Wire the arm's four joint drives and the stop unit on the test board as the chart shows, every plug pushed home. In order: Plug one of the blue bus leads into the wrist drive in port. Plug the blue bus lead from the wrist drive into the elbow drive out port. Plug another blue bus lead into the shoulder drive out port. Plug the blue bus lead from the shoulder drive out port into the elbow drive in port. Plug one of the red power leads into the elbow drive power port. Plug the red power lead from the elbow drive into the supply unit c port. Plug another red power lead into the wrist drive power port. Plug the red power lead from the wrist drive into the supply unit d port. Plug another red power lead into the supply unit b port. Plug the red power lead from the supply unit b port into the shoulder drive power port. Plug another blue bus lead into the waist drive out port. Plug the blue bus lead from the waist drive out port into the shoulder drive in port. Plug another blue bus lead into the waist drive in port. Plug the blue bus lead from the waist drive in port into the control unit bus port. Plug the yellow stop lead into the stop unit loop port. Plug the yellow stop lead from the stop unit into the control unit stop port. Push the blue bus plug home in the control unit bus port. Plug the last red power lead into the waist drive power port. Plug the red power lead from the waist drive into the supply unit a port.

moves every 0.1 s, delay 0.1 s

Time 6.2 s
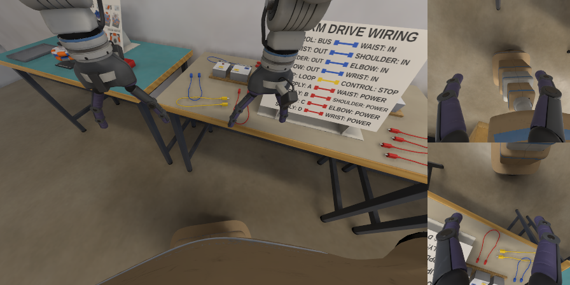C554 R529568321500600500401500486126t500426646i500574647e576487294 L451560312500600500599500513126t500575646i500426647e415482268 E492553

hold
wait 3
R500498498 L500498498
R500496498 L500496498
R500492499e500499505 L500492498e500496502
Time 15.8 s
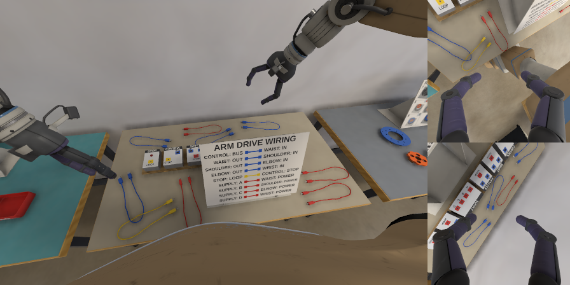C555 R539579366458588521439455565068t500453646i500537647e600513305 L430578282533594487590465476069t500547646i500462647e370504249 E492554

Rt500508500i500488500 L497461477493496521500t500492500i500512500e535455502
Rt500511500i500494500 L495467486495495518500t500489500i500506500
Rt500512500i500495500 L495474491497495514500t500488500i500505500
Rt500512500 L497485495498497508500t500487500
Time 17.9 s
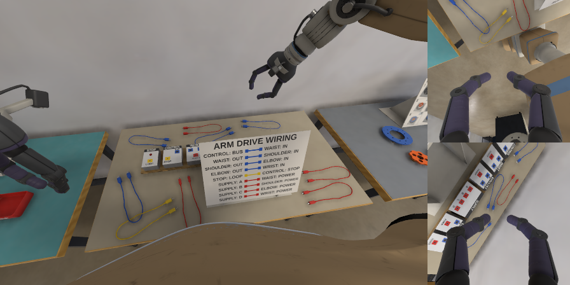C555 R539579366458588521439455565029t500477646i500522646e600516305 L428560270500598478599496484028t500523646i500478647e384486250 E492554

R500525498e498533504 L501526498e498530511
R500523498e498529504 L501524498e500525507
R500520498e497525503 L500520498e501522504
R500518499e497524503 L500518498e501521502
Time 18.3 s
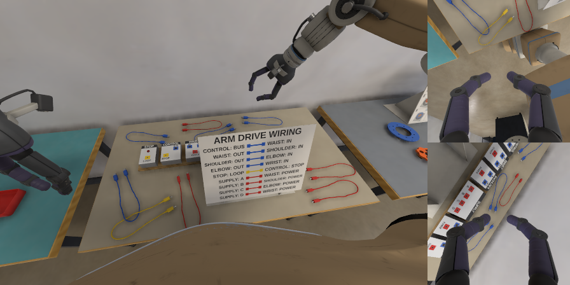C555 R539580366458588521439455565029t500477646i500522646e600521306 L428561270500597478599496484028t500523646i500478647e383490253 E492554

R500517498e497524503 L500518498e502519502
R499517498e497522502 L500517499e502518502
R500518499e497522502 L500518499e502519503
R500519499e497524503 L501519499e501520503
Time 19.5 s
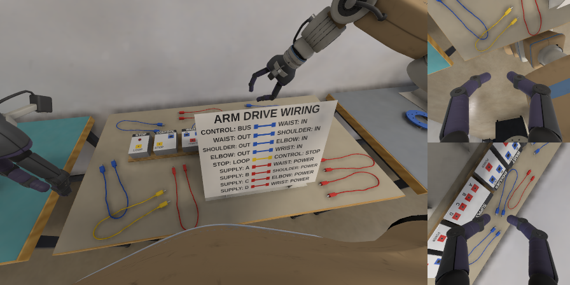C555 R539581365458588521439455565029t500477646i500522646e600525307 L428562269500598478599496484028t500523646i500478647e382490253 E492554

R500517498e497523503 L500518498e501519502
R500518498e497523503 L500518498e501519502
R500518499e497523503 L500518499e501519503
R499517499e497523503 L500517499e501519503
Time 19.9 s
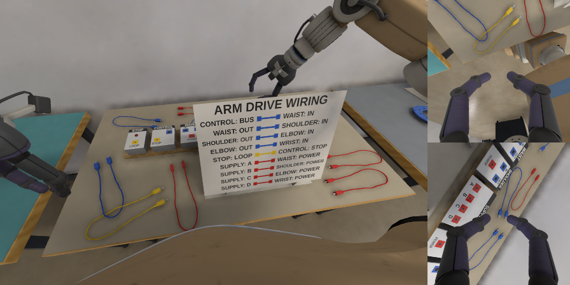C555 R539580364458588521439455565029t500477646i500522646e600526307 L428561269500598478599496484028t500523646i500478647e382490253 E492554

R500514498e496521503 L500515498e502518502
R500509498e496518503 L501510498e503515500
R500505498e496513503 L501506498e503509500
hold
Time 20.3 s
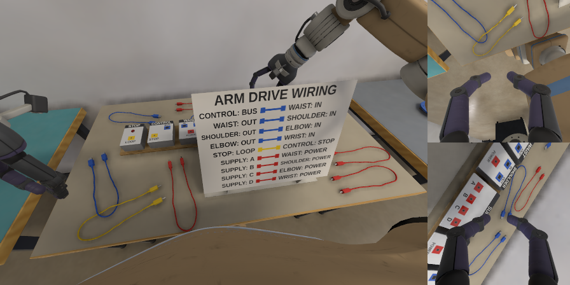C555 R539579364458588521439455565029t500477646i500522646e599528307 L428560268500598478599496484028t500523646i500478647e383489252 E492554

L500499499
hold
hold
hold
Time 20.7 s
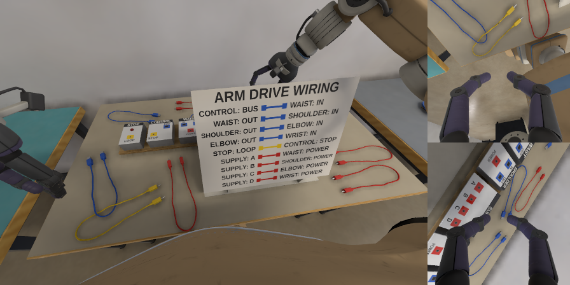C555 R539578364458588521439455565029t500477646i500522646e599528308 L428559268500598478599496484028t500523646i500478647e383489252 E492554

B500499501
B498495505
B496488510
B494481516
B491474522
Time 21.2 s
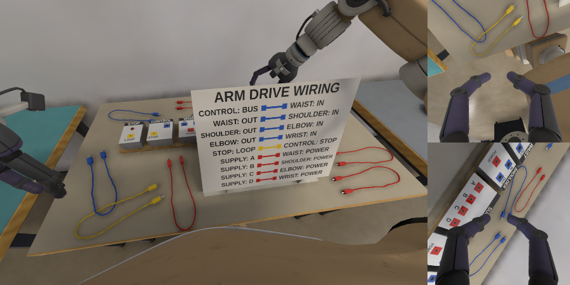C555 R540578364458588521439455565029t500477646i500522646e600528307 L428560268500597478599496484028t500523646i500478647e384489251 E492554

B489468527
B488463532
B486457536
B484452540
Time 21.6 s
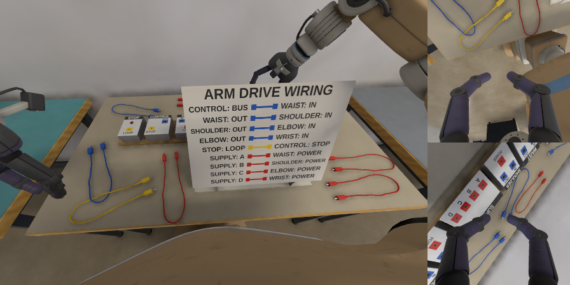C555 R540578364458588521439455565029t500477646i500522646e601528308 L428559268500598478599496484028t500523646i500478647e385489250 E492554

B484449544
B483445547
B482442549
B481439551
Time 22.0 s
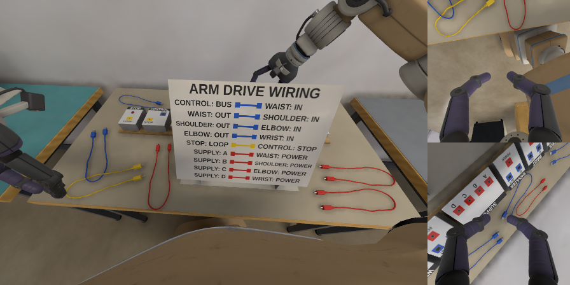C555 R540578364458588521439455565029t500477646i500522646e601528309 L428559268500598478599496484028t500523646i500478647e386489249 E492554

B480437553
B480437553
B481438552
B481439552
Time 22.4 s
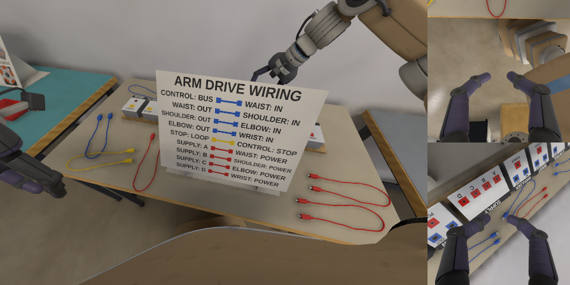C555 R539578364458588521439455565029t500477646i500522646e599528308 L428559268500598478599496484028t500523646i500478647e382489252 E492554

B481440551
B482444547
B484448544
B485450542
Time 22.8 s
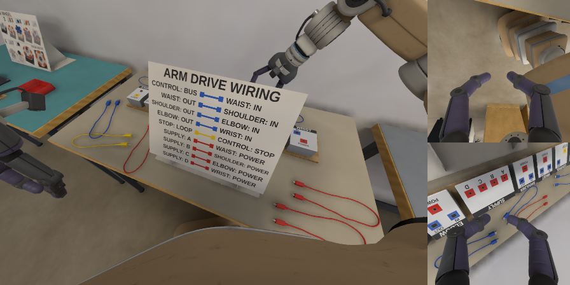C555 R539578364458588521439455565029t500477646i500522646e598528308 L428559268500598478599496484028t500523646i500478647e382489252 E492554

B486455538
B487460534
B489467528
B490473523
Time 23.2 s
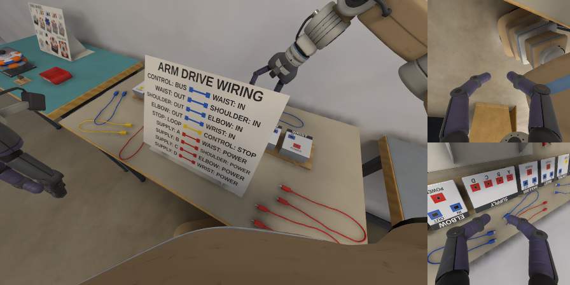C555 R539579364458588521439455565029t500477646i500522646e599528308 L428559268500598478599496484028t500523646i500478647e384489250 E492554

B493480517
B495486512
B498493506
hold
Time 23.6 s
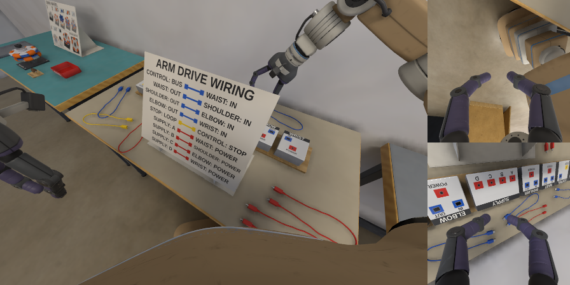C555 R539578364458588521439455565029t500477646i500522646e598528308 L428559268500598478599496484028t500523646i500478647e382489252 E492554

hold
hold
R500498498
hold
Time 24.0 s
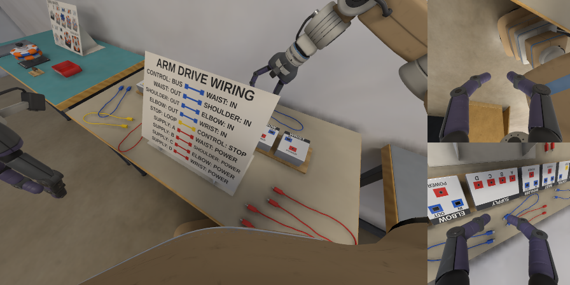C555 R539578364458588521439455565029t500477646i500522646e599528307 L428559268500597478599496484028t500523646i500478647e383489252 E492554

hold
R501499500500501501500
R509502506499508503500e507500497
R519507514498515507500e514501493
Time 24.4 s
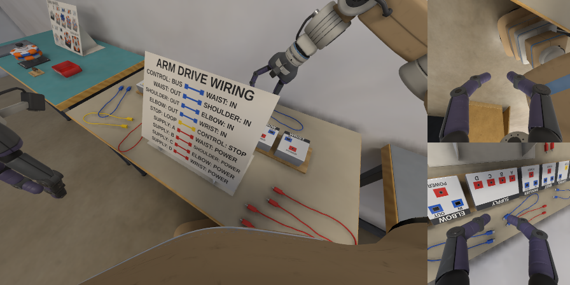C555 R539578364458588521439455565029t500477646i500522646e599528308 L428559268500598478599496484028t500523646i500478647e383489252 E492554

R529510522498523511500
R536514526497530514500
R538517527496534518500
R538520526495535522500
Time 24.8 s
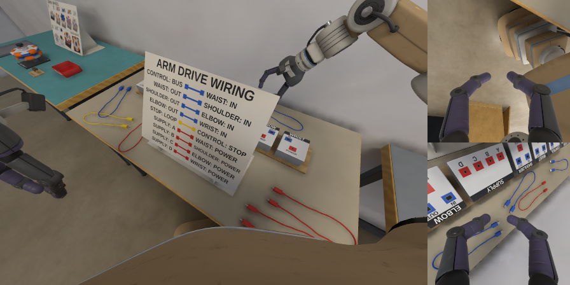C555 R551583374454583532471451582029t500477646i500522646e607532304 L428560268500598478599496484028t500523646i500478647e383489252 E492554

R531523525495534525500
R520524522495530528500
R507528520495527533500
R496528517495522535500
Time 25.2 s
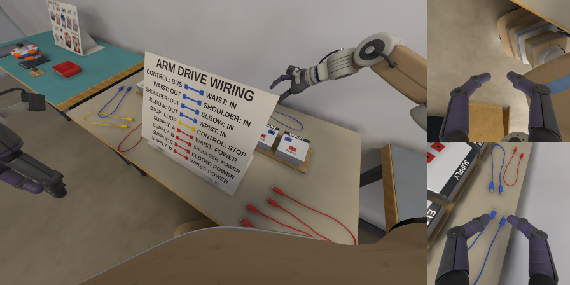C555 R563593385447568550530460587029t500477646i500523646e615545297 L428559268500598478599496484028t500523646i500478647e382489252 E492554

R491529512496517534500
R489527508498512530500
R491526505499508522500
R493523502500505514500
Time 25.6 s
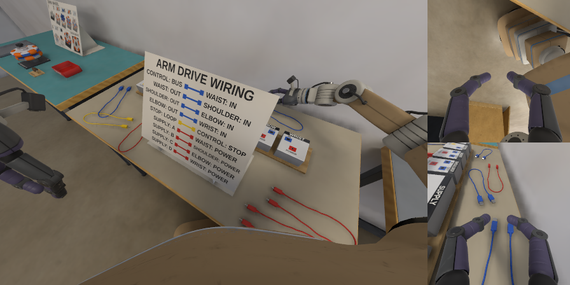C555 R560605392434543561564491576029t500477646i500523646e612563293 L428559268500598478599496484028t500523646i500478647e382489252 E492554

R495513500500503507500
R497504499
hold
hold
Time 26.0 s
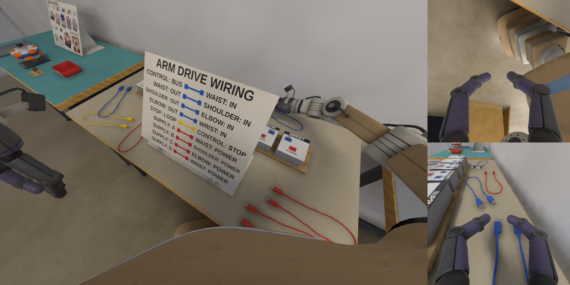C555 R559612393432535564568500573029t500477646i500523646e608569293 L428559268500598478599496484028t500523646i500478647e383489252 E492554

hold
hold
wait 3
R498505499501500501500
R496513500501499501500
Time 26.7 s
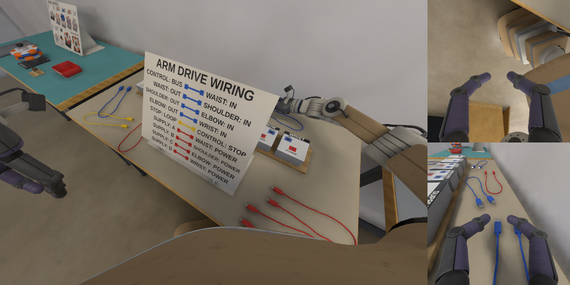C555 R559612393432535564569500573029t500477646i500523646e608569293 L428560268500598478599496484028t500523646i500478647e383489252 E492554

R496516501
R497515501
R497512501
R497509500501500500500t500501500
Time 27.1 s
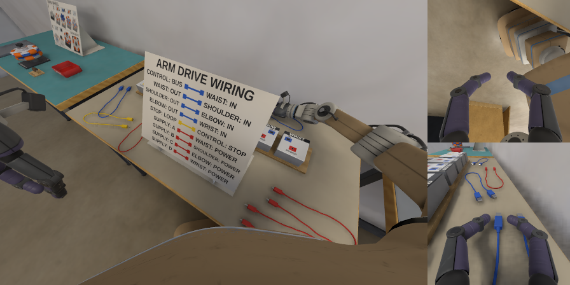C555 R557619394431534564568500574029t500477646i500523646e603571296 L428560268500598478599496484028t500523646i500478647e383489252 E492554

R498505499t500508498i500490497
R499503499500500500500t500505500i500496500
Rt500505500i500496501
R499500499t500503501i500499502
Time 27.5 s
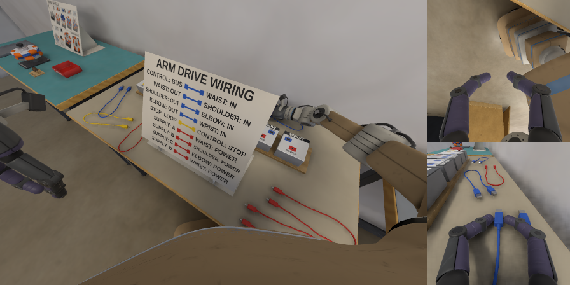C555 R557622394430533564567500574018t500483645i500517645e599571298 L428560268500598478599496484028t500523646i500478647e383489252 E492554

Rt500504501i500497501
Rt500505500i500495500
Rt500505500i500494500
Rt500508497i500488496
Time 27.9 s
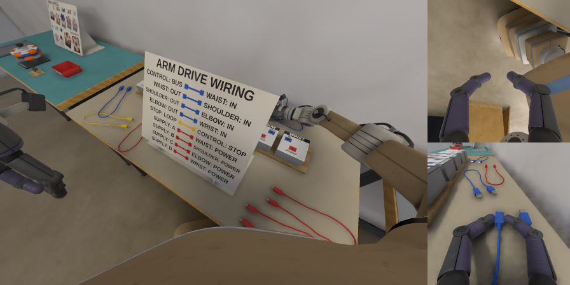C555 R557623395430533564567500574013t500486647i500516647e598571298 L428560268500597478599496484028t500523646i500478647e383489252 E492554

Rt500520489i500470483
Rt500531480i500456468
Rt500533478i500454464
Ri500454465
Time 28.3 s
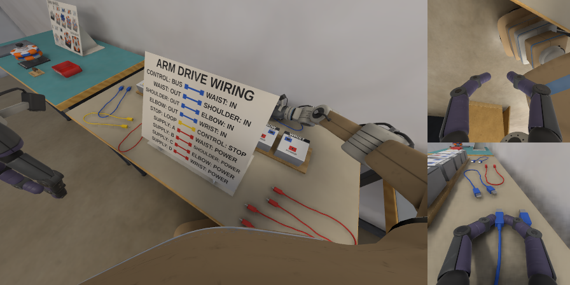C555 R557623395430533564567500574009t500488646i500514646e598571298 L428560268500598478599496484028t500523646i500478647e383489252 E492554

hold
hold
Ri500453465
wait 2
R501490496
R502481494500499500500
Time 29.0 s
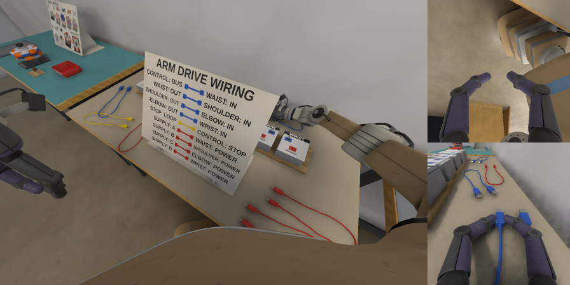C555 R557623395430533564567500574009t500489645i500514646e598571298 L428560268500598478599496484028t500523646i500478647e383489252 E492554

R504471489498495498500
R504465484496490495500e523473501
R502468479494483491500
R500476476492478487500
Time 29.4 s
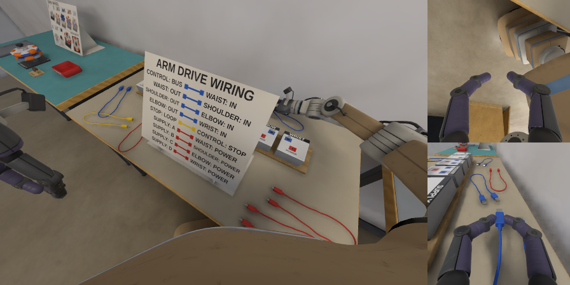C555 R558614392428536560564500577009t500489645i500514646e608566295 L428559268500597478599496484028t500523646i500478647e382489252 E492554

R500480477492478487500
R500483479494481488500
R501483480496483488500
R502484480497483488500
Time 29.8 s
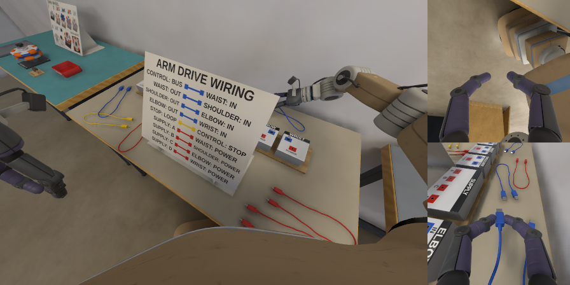C555 R558605381423555531537499593008t500489645i500514646e604549304 L428560268500597478599496484028t500523646i500478647e383489252 E492554

R502485479497482487500
R503483478498481486500
R505481473499478482500
R508480467500474479500
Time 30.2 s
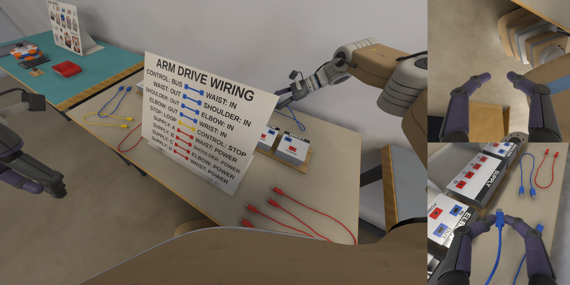C555 R560600373429570510511498599008t500489645i500514646e597536309 L428560268500597478599496484028t500523646i500478647e383489252 E492554

R511479463503472476500
R512480463505472475500
R512484464506474477500
R511487468508477479500t500531481
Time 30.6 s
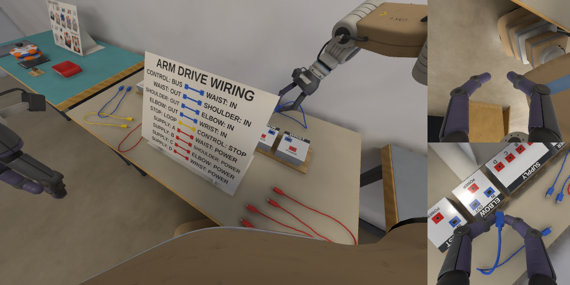C555 R565593358456590491471496596008t500489645i500514646e595518307 L428560268500597478599496484028t500523646i500478647e383489252 E492554

R509489471510478480500e509471484
R507491473511479482500
R505493475512481483500
R505495477513482485500
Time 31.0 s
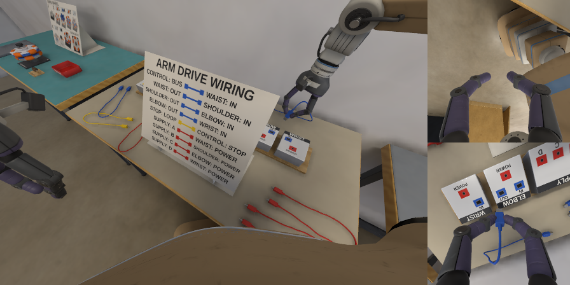C555 R570589346487599496441496581008t500489645i500514646e601505300 L428559268500597478599496484028t500523646i500478647e383489252 E492554

R504497477514482486500
R502498478515483487500
R501500480514485489500
R500504483512487491500
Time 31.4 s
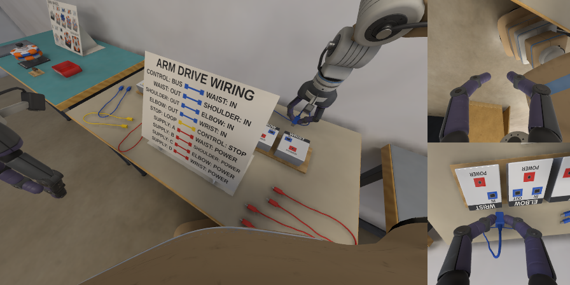C555 R573588338507598517421495561009t500489645i500514646e607500293 L428559268500597478599496484028t500523646i500478647e383489252 E492554

R500511489508491494500e497500502
R500515493504495497500
R500510496502497499500
Ri500453464
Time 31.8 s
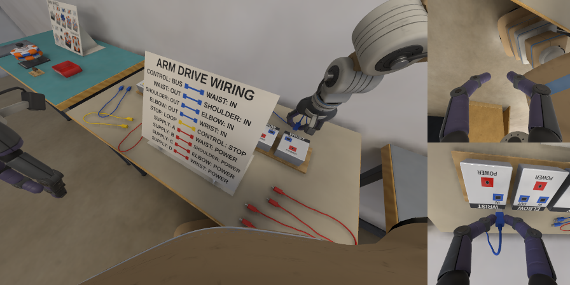C555 R573591334512594531413495549009t500489645i500514646e607500293 L428559268500597478599496484028t500523646i500478647e383489252 E492554

R500499498500500500500
hold
hold
R500499499
hold
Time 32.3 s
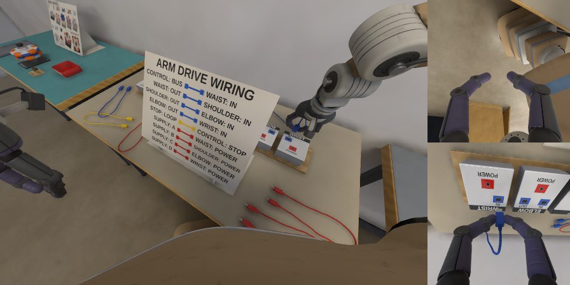C555 R573593333512594532412495548008t500489645i500514646e607501293 L428559268500598478599496484028t500523646i500478647e383489252 E492554

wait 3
R500507499
R501515499500499500500
R501516499e503516508
R500512499500499500500e503516507
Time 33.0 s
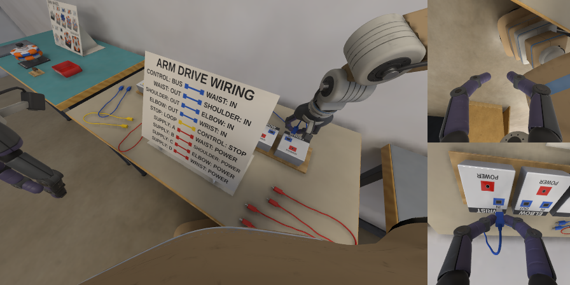C555 R573597333512594532412496547008t500489645i500514646e607503295 L428559268500598478599496484028t500523646i500478647e383489252 E492554

R500509499
R500506499
R500505499
R500504499
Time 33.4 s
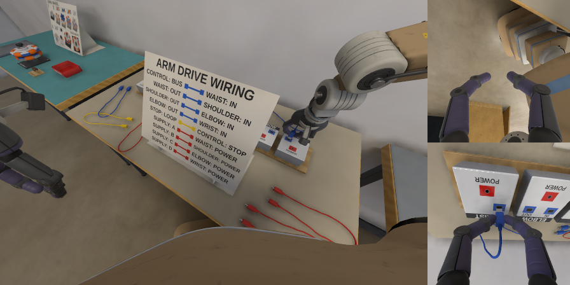C555 R573601333512594532412496546008t500489645i500514646e608508297 L428559268500598478599496484028t500523646i500478647e383489252 E492554

R500504499
R500504499
hold
hold
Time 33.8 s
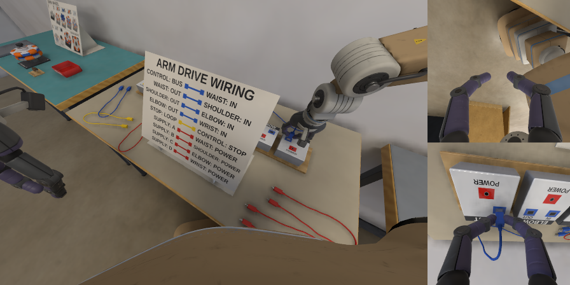C555 R573604333512594532412496546008t500489645i500514646e608509298 L428559268500598478599496484028t500523646i500478647e383489252 E492554

hold
R501507500
R501513501
R502514501e500516506
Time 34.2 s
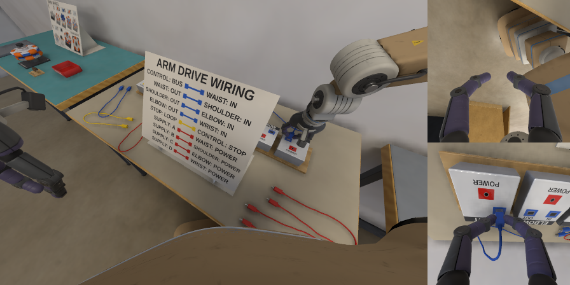C554 R573605333512594532412496546008t500489645i500514646e608510298 L428559268500598478599496484028t500523646i500478647e383489252 E492554

R502515502t500532479i500454466e504518505
R502512501500500500500
R503512500
R502511498
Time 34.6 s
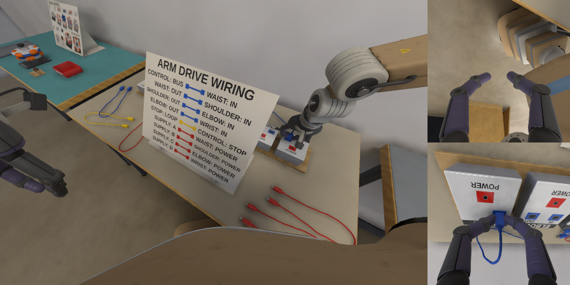C554 R573607335512594533411495546008t500489644i500514645e609514301 L428560269500598478599496484028t500523646i500478647e383489254 E492554

R501510498
R501505498
R500501499
R500501499
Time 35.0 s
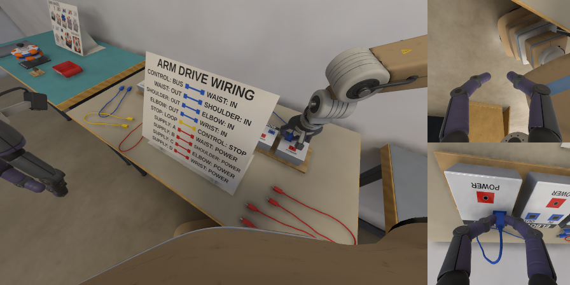C554 R573607334512594533411495546008t500489644i500514645e609514300 L428560269500598478599496484028t500523646i500478647e383489253 E492554

hold
hold
hold
R500499499
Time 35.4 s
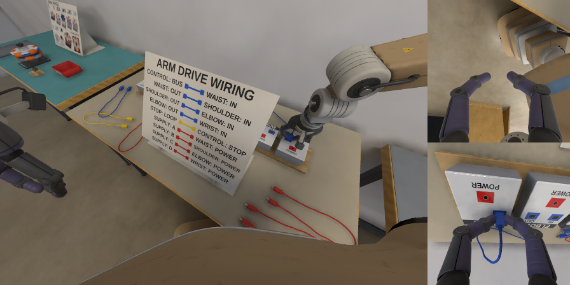C554 R573606333512594532412496546008t500489644i500514645e608513299 L428559269500598478599496484028t500523646i500478647e383489252 E492554

R500498498
R500498498
Rt500525486i500463477
R500499499t500509497i500486495
R500501499t500499500i500501500
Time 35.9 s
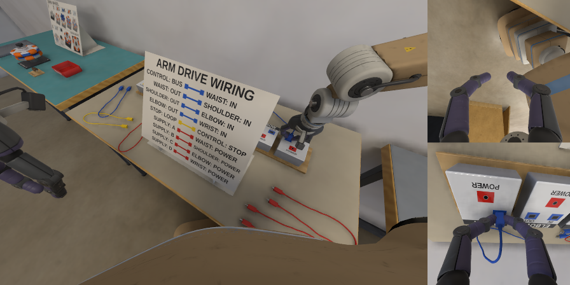C555 R573606333512594532411496546009t500489644i500514646e608513299 L428559268500597478599496484028t500523646i500478647e383489252 E492554

Rt500497500i500503500
Rt500495500i500504500
R500497498t500492500i500505500
R499491496t500492501i500505501
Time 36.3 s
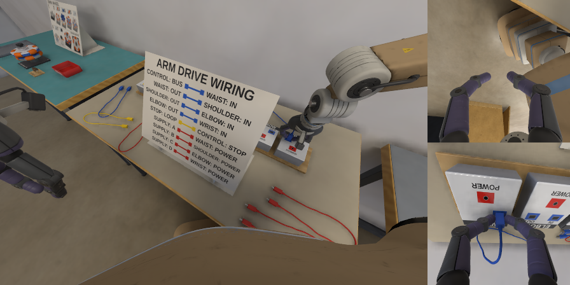C555 R573607333512594532412496546015t500486645i500518646e608513299 L428559268500598478599496484028t500523646i500478647e383489252 E492554

R498481493t500495501i500503501
R497473490
R496470489
R496471490
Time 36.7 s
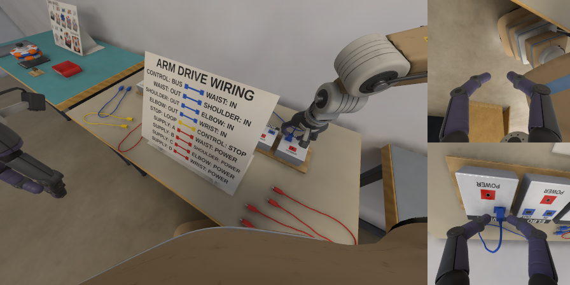C555 R572600331512594532411495546027t500478646i500522647e609509297 L428559268500597478599496484028t500523646i500478647e383489252 E492554

R497482493
R499493497
hold
hold
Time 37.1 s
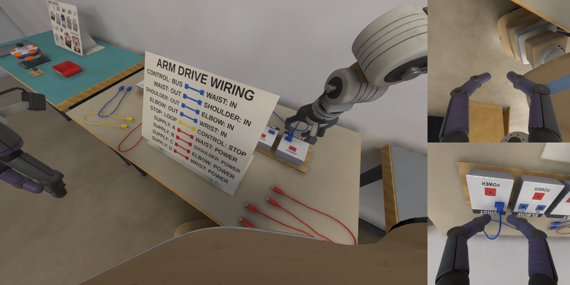C555 R571592328512594532411496546027t500478646i500522647e609504295 L428559268500598478599496484028t500523646i500478647e383489252 E492554

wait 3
R500499499
hold
hold
R491497506497502505500t500499500
R481495513494504511500
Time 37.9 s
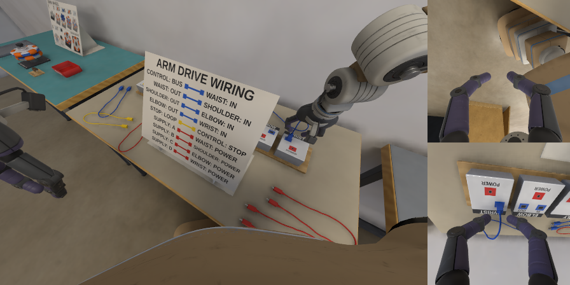C555 R571592328512594532411496546027t500478646i500522647e609504295 L428559268500598478599496484028t500523646i500478647e383489252 E492554

R472493520491505517500i500501500e502504501
R466490526490506522500
R463483531489507525500
R463478534488508526500
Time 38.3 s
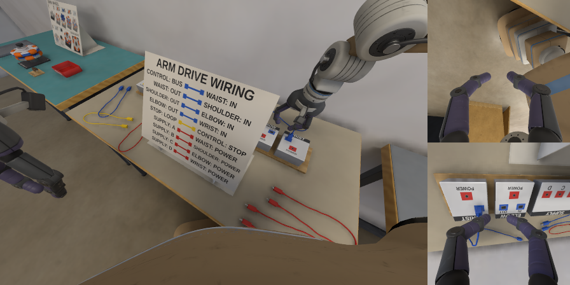C555 R559590337492598520418482554028t500477646i500522647e609506295 L428559268500598478599496484028t500523646i500478647e383489252 E492554

R465473537489509527500
R470470538490509527500
R476469537491508526500
R482468537492509525500
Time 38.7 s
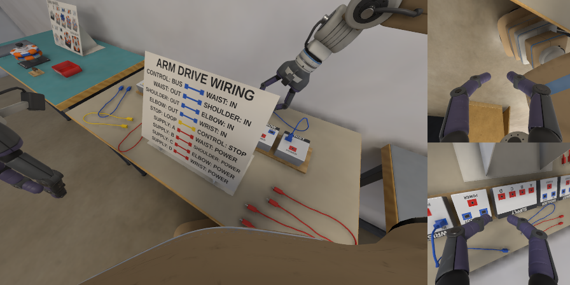C555 R545580350461592507434467567029t500477646i500523647e604510300 L428559268500598478599496484028t500523646i500478647e383489252 E492554

R488467537494510524500
R494467537495511524500
R502467538495513526500e486516510
R512468538495514527500e491519509
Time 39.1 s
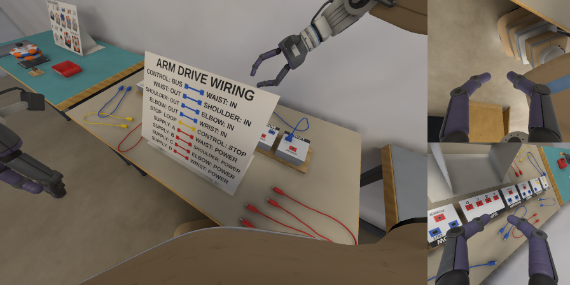C555 R537565369428570505462455580029t500477646i500523647e597515306 L428559268500598478599496484028t500523646i500478647e383489252 E492554

R525471534495517527500e503523504
R535477528496520527500e515528499
R539487518497520523500e526529493
R539495508497517518500e532528487
